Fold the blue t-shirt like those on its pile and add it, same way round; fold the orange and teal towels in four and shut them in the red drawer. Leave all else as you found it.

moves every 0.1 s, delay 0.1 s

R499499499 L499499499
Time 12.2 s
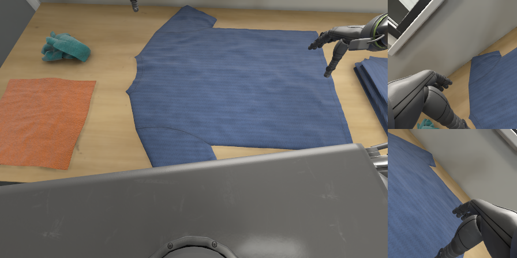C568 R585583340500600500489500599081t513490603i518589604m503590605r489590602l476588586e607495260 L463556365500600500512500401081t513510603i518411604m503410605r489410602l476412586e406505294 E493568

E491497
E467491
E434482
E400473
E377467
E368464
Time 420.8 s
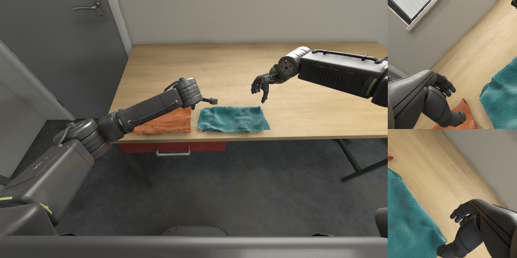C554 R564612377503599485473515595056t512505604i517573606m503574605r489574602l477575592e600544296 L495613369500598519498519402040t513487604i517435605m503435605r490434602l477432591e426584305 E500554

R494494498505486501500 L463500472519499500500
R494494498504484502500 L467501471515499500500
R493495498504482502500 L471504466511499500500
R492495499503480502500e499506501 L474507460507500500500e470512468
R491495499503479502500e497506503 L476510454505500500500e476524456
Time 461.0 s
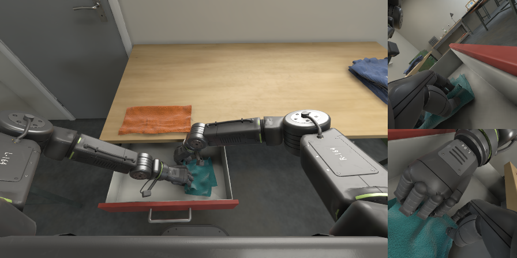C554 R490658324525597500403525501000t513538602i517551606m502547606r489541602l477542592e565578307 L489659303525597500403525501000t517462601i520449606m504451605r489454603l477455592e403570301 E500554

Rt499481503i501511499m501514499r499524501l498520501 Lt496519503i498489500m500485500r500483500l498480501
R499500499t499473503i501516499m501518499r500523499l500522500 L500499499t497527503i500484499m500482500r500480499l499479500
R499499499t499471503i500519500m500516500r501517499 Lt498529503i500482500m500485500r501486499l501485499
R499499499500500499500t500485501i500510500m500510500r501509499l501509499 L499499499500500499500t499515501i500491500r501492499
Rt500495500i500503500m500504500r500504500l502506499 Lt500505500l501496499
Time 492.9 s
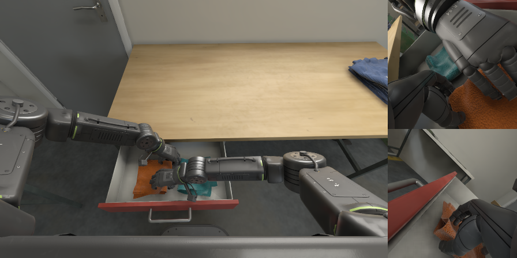C554 R467658299478597500403478501040t513513604i517566605m504566605r489566602l477567592e570599291 L470658324478597500403478501040t513487604i518434605m503434605r489434602l477432592e405563304 E500554

R502459500499500495500 L500459499500500495500e483477493
R509454501499501494500 L494454499500499494500
R517454502499502494500 L488454498500497492500
R526457504500502494500 L480458498500496492500
R532462505500502495500 L474462497500495492500
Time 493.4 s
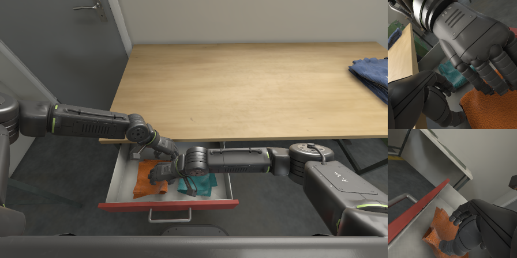C554 R469644300484599500401484502040t513513604i517566605m504566605r489566602l477567592e573594295 L469643324484599500401484500040t513487604i518434605m503434605r489434602l477432592e397555300 E500554

R537466506500501495500 L470467497500495493500
R541470506500501496500 L469469497500495493500
R544473507500503497500e538471497 L469473497500493493500
R546476508500505497500 L469476497501490493500
R547479509500507498500 L470479496501487493500
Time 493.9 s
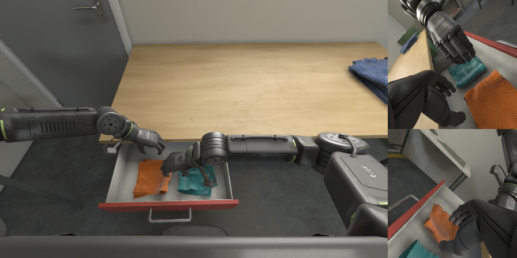C554 R484630302490599500401490505040t513513604i517566605m504566605r489566602l477567592e585584296 L458630323495600500400495493040t513487604i518434605m503434605r489434602l477432592e383551286 E500554

R548482510499508499500 L470482496501485494500
R549484510499508500500 L471484496502484494500e480495461
R549486511500508500500 L472486496502484494500
R550488511500508500500 L473487496502485495500
R549489512500507500500 L473489496501485495500
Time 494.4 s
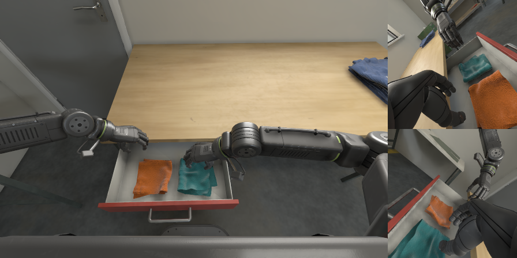C554 R503623306491600501402491515040t513513604i517566605m504566605r489566602l477567592e602574288 L446622323504600502404505473040t513487604i518434605m503434605r489434602l477432592e373549270 E500554

R550490512500507499500 L473490496501486495500
R548491512500507499500 L474491496501487495500
R542493510500506499500 L478493496502489496500
R534494507500505500500 L483494496501491497500
R522496505 L489496497
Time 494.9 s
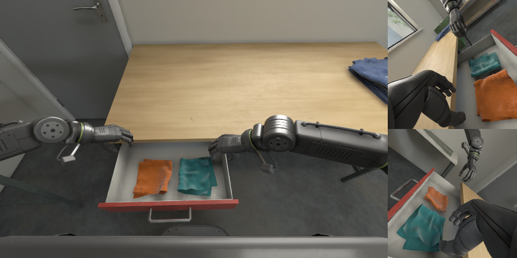C554 R522619311492600502403492525040t513513604i517566605m504566605r489566602l477567592e615565275 L435619322511599505411512456040t513487604i518434605m503434605r489434602l477432592e369549256 E500554

hold
hold
hold
L500500500
hold
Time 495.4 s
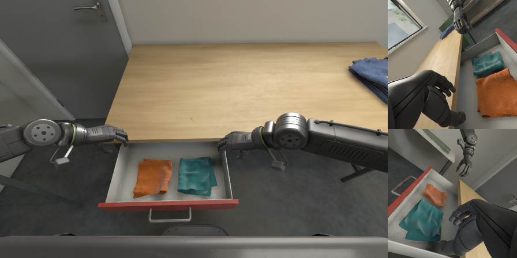C554 R527618313492600502404491527040t513513604i517566605m504566605r489566602l477567592e617563271 L432618321512599506414513451040t513487604i518434605m503434605r489434602l477432592e368549252 E500554

hold
R498502500500499500500t500506500i500495500m500494500r500494500l500495500 L504502496500501500500t500495500i500506500m500506500r500505500l500505500
R496505501500498499500t500511500i500489500m500488500r500488500l500490500 L508504493500503500500t500489500i500512500m500511500r500511500l500511500
R493508504500497499500t500512500i500488500m500488500r500488500l500489500 L514507488500506501500t500489500i500512500m500512500r500512500l500512500
R491511506500496499500t500505499i500498499m500499499r500495500l500494500 L519510485500508501500t500497499i500502499m500501499r500506500l500506500
R489512507500496499500t501516496i500493498m500496498r500497500l500496500 L522512482500510502500t501486496i500508497m500504498r500504500l500504500
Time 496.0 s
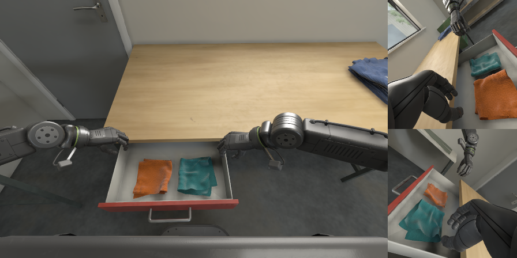C554 R526620314492600502404492525019t513523604i517555605m504554606r489555603l477557592e616564273 L435620319512599506412513455019t513477604i518446606m503445606r489445602l477443592e368550253 E500554

R488513507500495499500t500502500i500498500m500498500 L523513481500511502500t500498500i500502500m500503500
R488514507500495499500t500505499i500496500m500497500 L523514481500511502500t500500501
R488514507500495499500t501515494i500491497m500494498 L523514481500512501500t500500501i500499501m500500501
R488515507500494499500t500498501i500501500m499500500 L523515482500512501500t502483494i500509497m500504498
R488515506500494498500t501506498i500497499m500498499e485507517 L523515482499513501500t500499500i500502500m500501500
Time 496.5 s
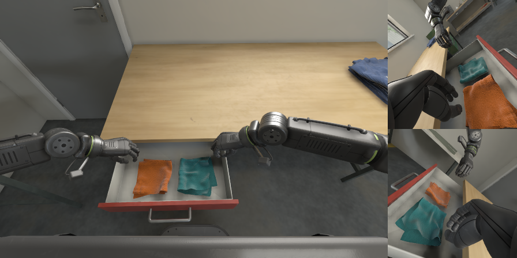C554 R521625317494600501402494519000t514537601i517548603m504550604r489553603l477555592e612568279 L444625312510599504406511469013t513473604i518448605m503447605r489447602l477446592e370551258 E500554

R488517506500494498500t499489504i500505502m500503502e485506517 L523516483499514502500t499504502i500498501m500500501
R489518507501494498500e484507516 L523518483499514502500m500498501e510503529
R489519507501494498500 L522519484500514503500
R489520507501494499500 L521521486500512503500t500502500
R488522506500494499500 L520522487500510503500e512514524
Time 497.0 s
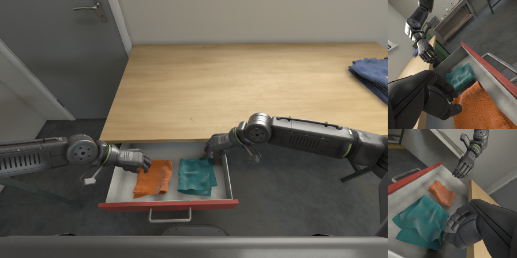C554 R517633320496600500401496510013t513527604i517553605m503553606r489553603l477555592e606571285 L453633306507600501401507487013t512473605i518448605m503447605r489447602l477446592e373553268 E500554

R489524506500495499500t500499500 L519524488500508502500e512516522
R489525506500496499500 L518525488500507502500
R490526505500496499500 L517526490500506503500
R491526504 L516526492500505503500
R494527502500497499500 L516527494500504502500
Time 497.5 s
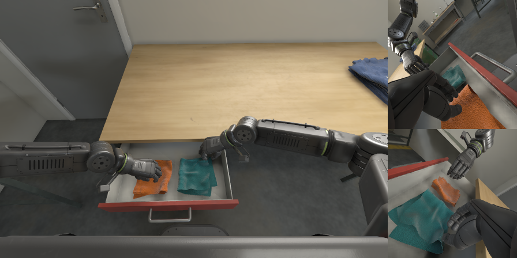C554 R512643323498600500400498503014t512526604i517553605m503553606r489553603l477555592e599577290 L460643301504600501400504498014t512474604i518448605m503447605r489447602l477446592e378558277 E500554

R496528501 L515528496500503501500
R497529500 L515528497500502501500
R498529499 L515528499
R499527499 L515527499
R501523499501500500500 L513523499
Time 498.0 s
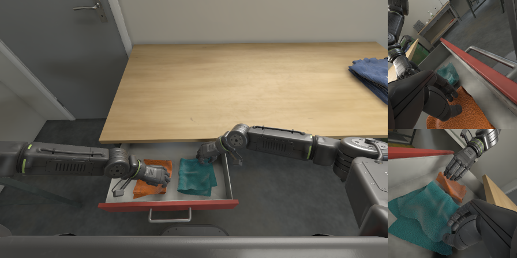C554 R511654323499600499400499501014t512526604i517553605m503553606r489553603l477555592e594582291 L465654300502600500400502501014t512474604i518448605m503447605r489447602l477446592e384565285 E500554

R501518499 L511518499
R500511499 L507511499
hold
R500502499
hold
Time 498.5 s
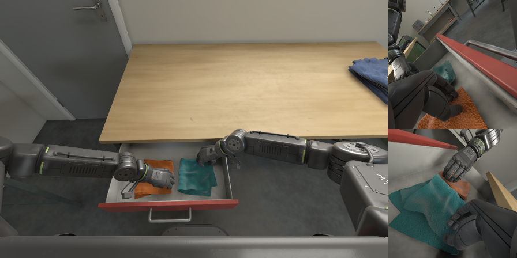C554 R511660323498600500400498501014t512526604i517553605m503553606r489553603l477555592e592586290 L469660300502600500400502501014t512474604i518448605m503447605r489447602l477446592e389571288 E500554

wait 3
L500500499
R500500499 L501501499
hold
L501502499
R500500499
